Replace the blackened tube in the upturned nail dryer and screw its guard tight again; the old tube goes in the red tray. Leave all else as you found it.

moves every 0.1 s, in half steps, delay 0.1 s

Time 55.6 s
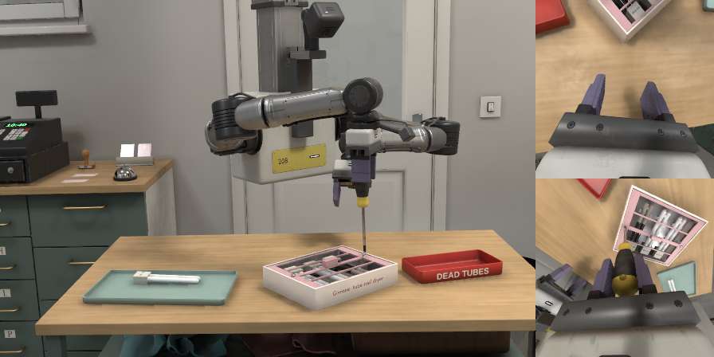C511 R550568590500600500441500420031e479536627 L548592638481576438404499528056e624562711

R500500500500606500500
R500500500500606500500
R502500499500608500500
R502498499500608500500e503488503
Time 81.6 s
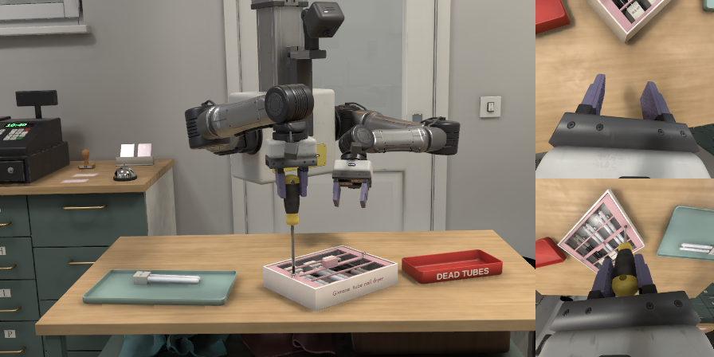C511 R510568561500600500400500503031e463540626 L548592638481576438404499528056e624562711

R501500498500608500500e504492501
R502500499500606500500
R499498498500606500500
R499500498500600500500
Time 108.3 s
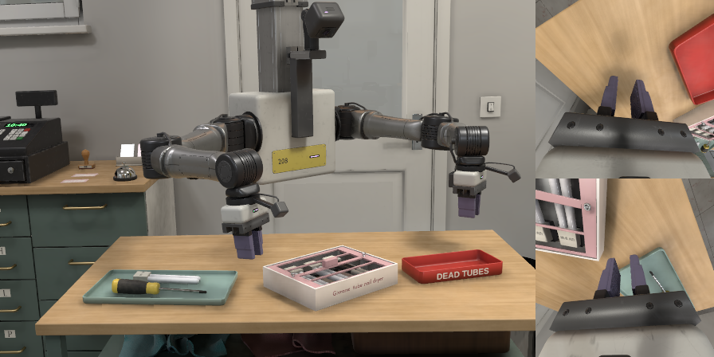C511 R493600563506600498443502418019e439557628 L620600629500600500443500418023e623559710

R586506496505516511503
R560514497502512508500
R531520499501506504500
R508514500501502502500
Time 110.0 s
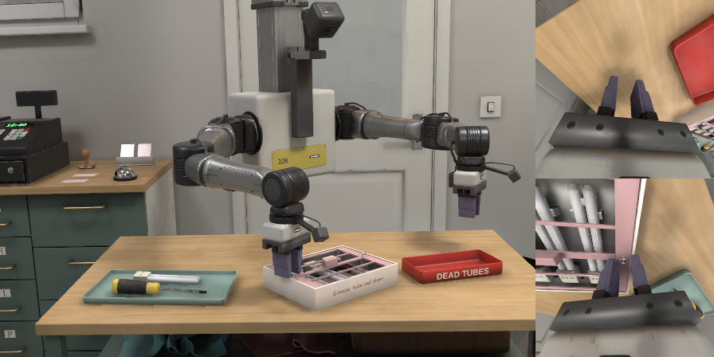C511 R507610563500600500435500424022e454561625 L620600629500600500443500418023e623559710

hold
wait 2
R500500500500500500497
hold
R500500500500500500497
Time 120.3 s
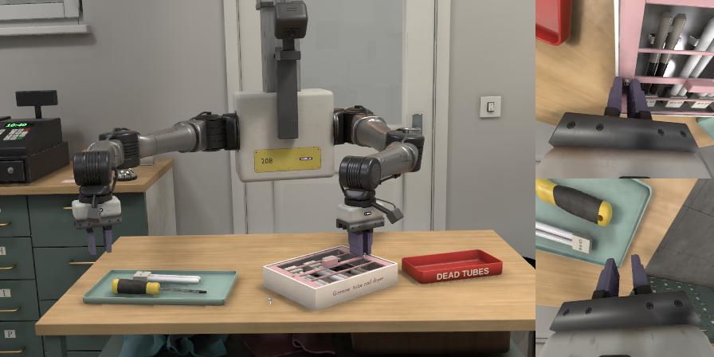C511 R405601582500600500408500460022e400557663 L548610593500600500412500453008e587564665

L500500500500500500497
hold
hold
L500500500500498500500
L499500498500486500500
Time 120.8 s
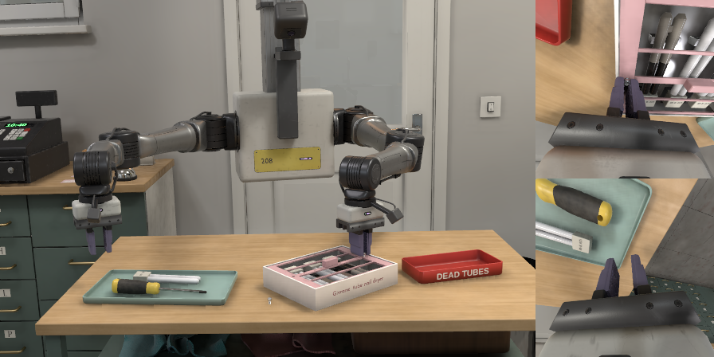C511 R405601582500600500408500460022e400557663 L548610593500600500412500452008e587564665

L498500499500472500500
L498500499500464500500
L498500499500464500500
L498496499500470500500
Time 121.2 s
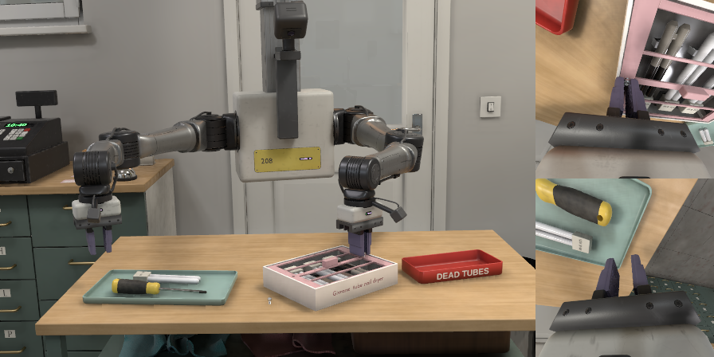C511 R405601582500600500408500460022e400557663 L548610592500600500426500433008e586564665

L499492498500476500500
L500484500
L500480500500496500500
L500484500
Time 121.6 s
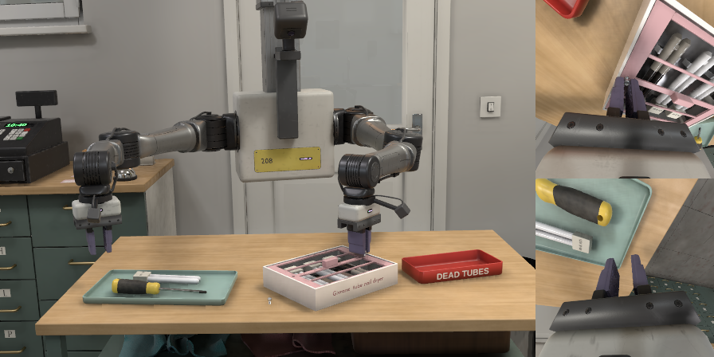C511 R405601582500600500408500460022e400557663 L548607592500600500434500425008e586563665

hold
hold
hold
L510500505500508500500
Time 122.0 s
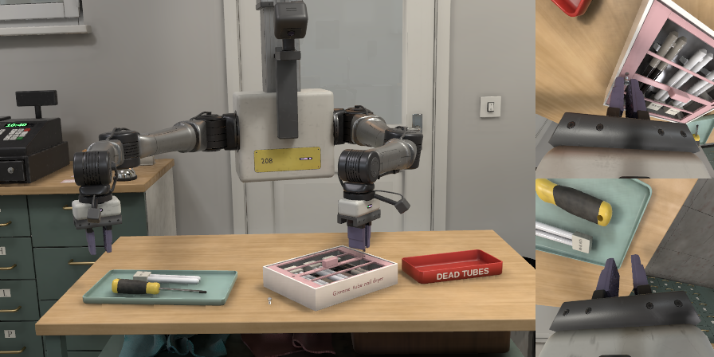C511 R405601582500600500408500460022e400557663 L548606592500600500434500425008e586562665

L521498515500518500500
L535498525500526500500
L544500531500534500500
L548506534500538500500
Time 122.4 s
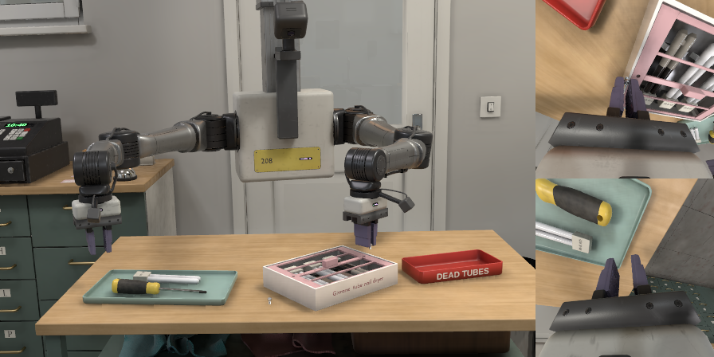C511 R405601582500600500408500460022e400557663 L556606598500600500419500442008e597563667

L545516533500536500500
L527546519500522500500
L508572506
L499564502
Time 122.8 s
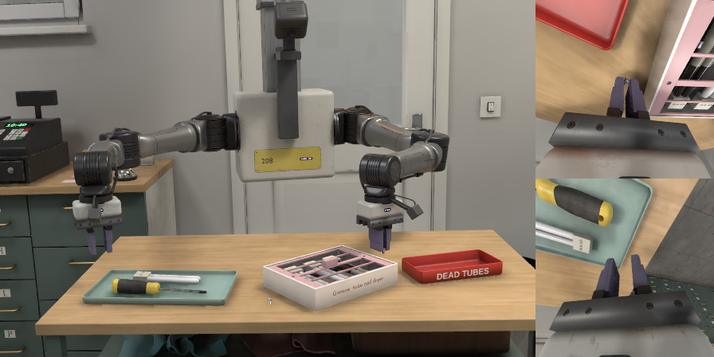C511 R405601582500600500408500460022e400557663 L561615601500600500412500453008e605568671

L498536501500500500514
hold
L502504499
hold
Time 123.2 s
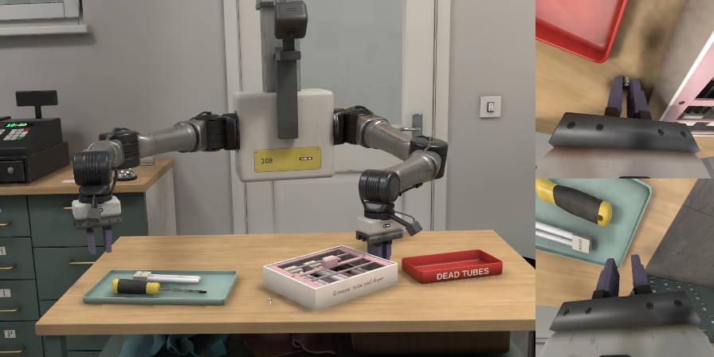C511 R405601582500600500408500460022e400557663 L561620601500600500412500453020e604570671

hold
hold
hold
hold
R512498507496500499500 L500480500
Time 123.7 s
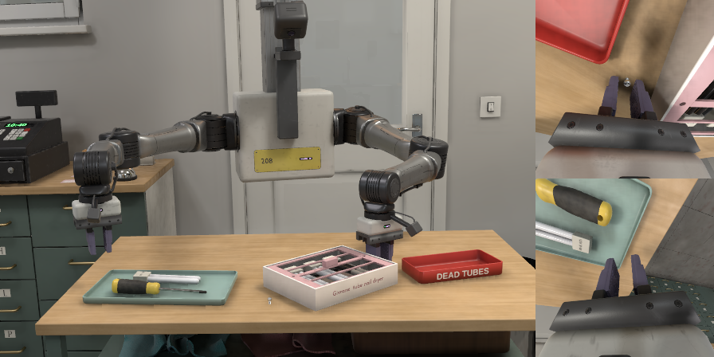C511 R406601582500600500408500460022e400557663 L561620602500600500412500453022e604570671

R530496516493498496497 L500458500
R555494530485496492500 L499430498
R576492538480496489500 L494414493498500499507
R586490546477496486500 L477420478488496493500
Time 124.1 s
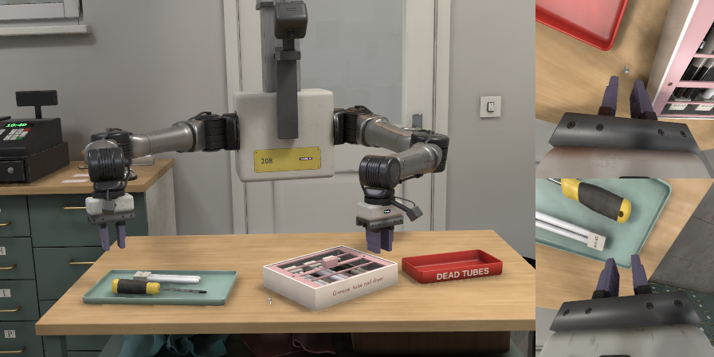C511 R419599588506599487409500458019e391558670 L560604600501600498412500453022e604563670

R591490548475496486497 L459442460479494485514
R589490549475496486500 L448462451472494481500
R589488549475494486497 L445476447470494482517
R591490548477494486500 L445480447470492482500
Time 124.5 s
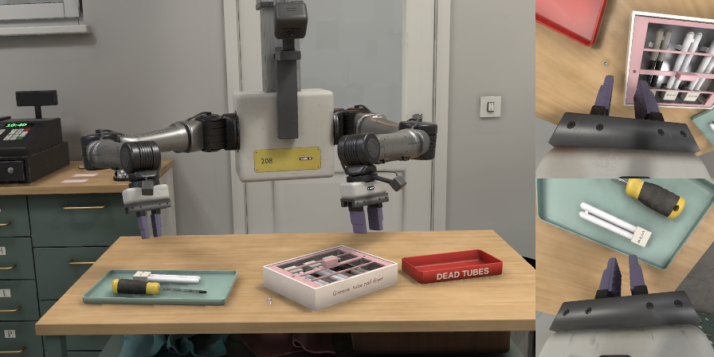C511 R436597598514595471411500455013e383560678 L550597591513597480414501449042e593556666

R593490548477494484497 L445480447469492480507
R591488546475494485500e491502511 L447480447469494480500
R589488549475496486497e495502506 L445480447470494482506
R587488547476496488500e503506497 L447488449470492482500
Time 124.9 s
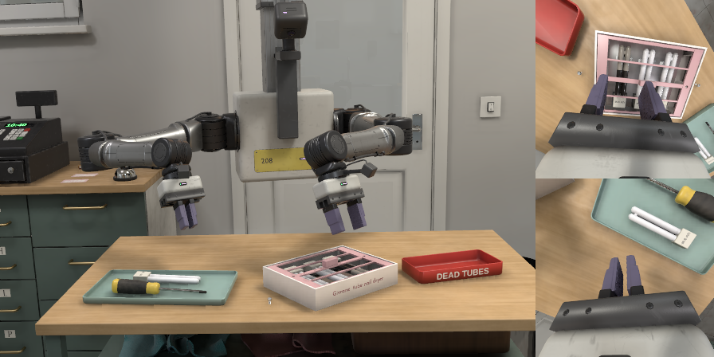C511 R458594610526584453412500452004e381561681 L537592578529586458417501444055e575553663

R584490544478494488497e508506491 L451500454472494483500
R564490533483496491500e506506492 L469518472482496489500
R540492522490498493500 L488532489
R521498508 L501526496
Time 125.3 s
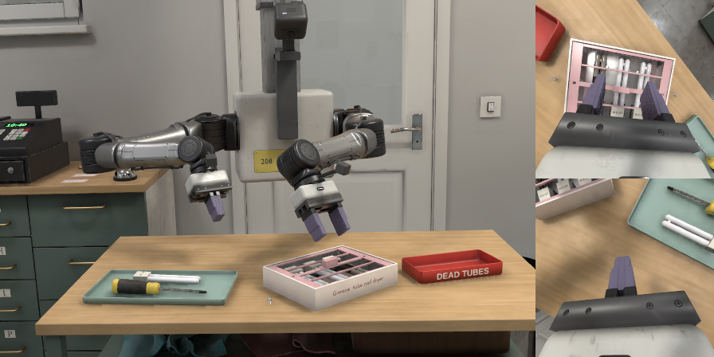C511 R470593616532577445414500450000e383562679 L531595573536579450419500441055e561556663

hold
R499500498
hold
R498500501
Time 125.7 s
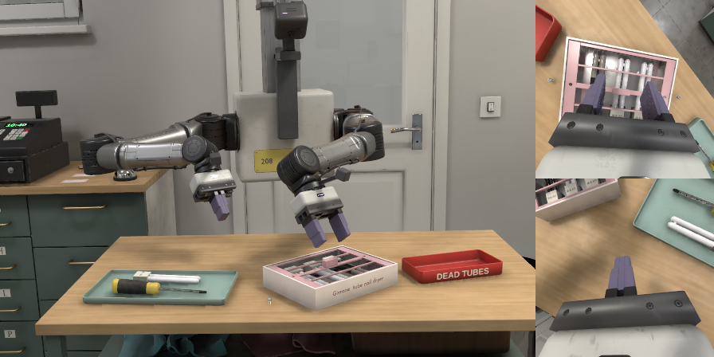C511 R471593616533577445414500449000e383562679 L531596573536579450419500442055e561557663

hold
L501502502
L500514500
L502530499
